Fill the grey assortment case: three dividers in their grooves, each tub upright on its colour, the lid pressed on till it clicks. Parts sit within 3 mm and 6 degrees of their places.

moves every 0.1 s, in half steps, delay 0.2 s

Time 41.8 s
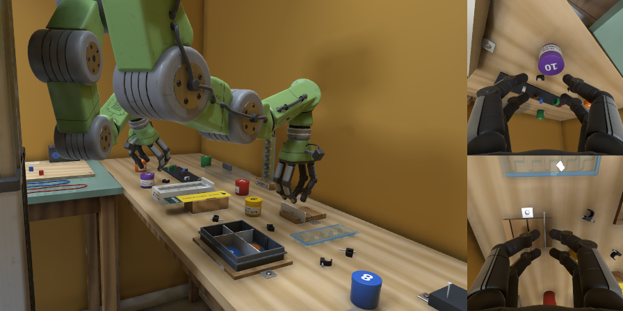C511 R539573472499600499413499450014t519485646i518514646m482515647r482485647e496517409 L433569539517589542407500537055t518536647i518465646m482465646r482535646e419534438

R500500497
R500500497
hold
R500500497
R499510499
R497520497503498500500
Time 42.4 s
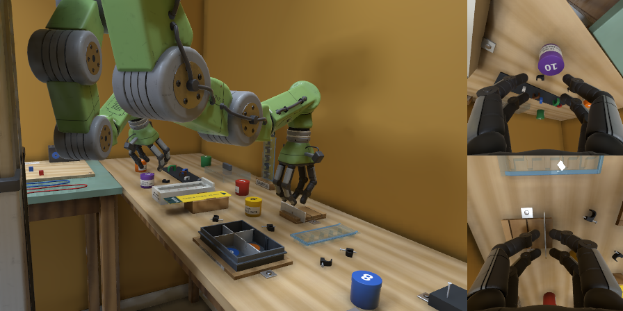C511 R539574472500600499413499451014t519485646i518514646m482515647r482485647e496518409 L433569539517589542407500537055t518536647i518465646m482465646r482535646e419534438

R497526497
R497524497
R499514499
hold
hold
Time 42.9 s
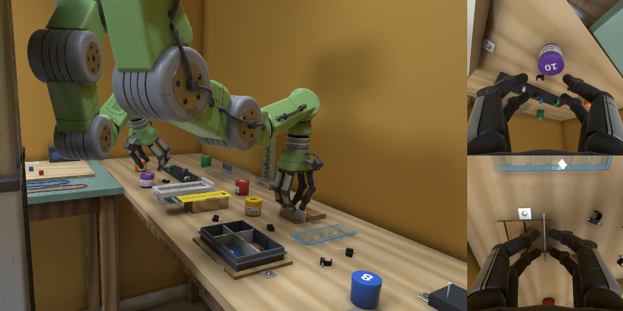C511 R539579472500600500414500450014t519485646i518514646m482515647r482485647e496520408 L433569539517589542407500537055t518536647i518465646m482465646r482535646e419534438

hold
R500500497t500504500i500496500m500494500r500505500
hold
Rt500504500i500496500m500494499r500505499
Rt500504500i500496500m500494499r500506499
Rt500504500i500496500m500495500r500505500
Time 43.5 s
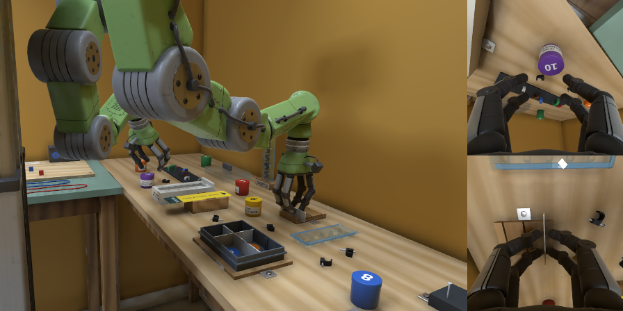C511 R539580472500600500414500450008t519488646i518512646m482511647r482488647e496520408 L432569539517589542407500537055t518536647i518465646m482465646r482535646e419534438

Rt500504500i500496500m500496500
Rt500504500i500495500m500501500r500499500
Rt500504498i500494497m500492496r500507496
Rt500512494i500483491m500480489r500519490
R499498499t500519489i500473483m500470482r500529483
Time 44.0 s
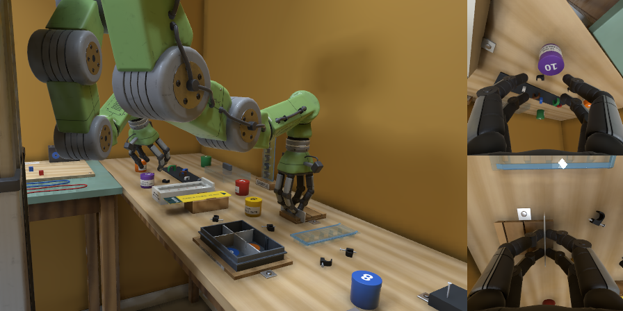C511 R539579472500600500414500450000t519492647i518507647m482508647r482491647e496520408 L432569539517589542407500537055t518536647i518465646m482465646r482535646e419534438

R499482499t500520487i500471481m500469480r500531481
R500462497t500520488i500472482r500530482
R495440490500506500500
R491430483500512500500t500519489
R482444470500524500500
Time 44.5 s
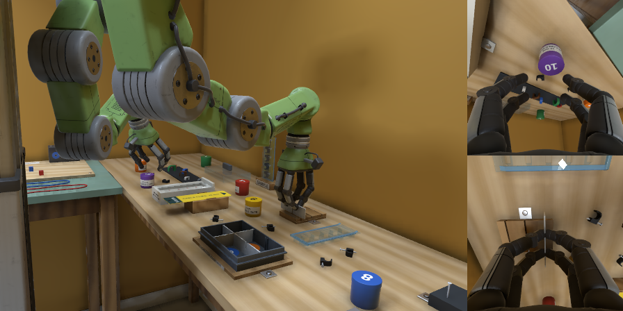C511 R539576472500600501414500450000t519494645i518506645m482505646r482494646e496519408 L433569539517589542407500537055t518536647i518465646m482465646r482535646e419534438

R477468457499532501500
R473488449499538501500
R473496449499540501500
R472502448497540500500
R471502449497540500500
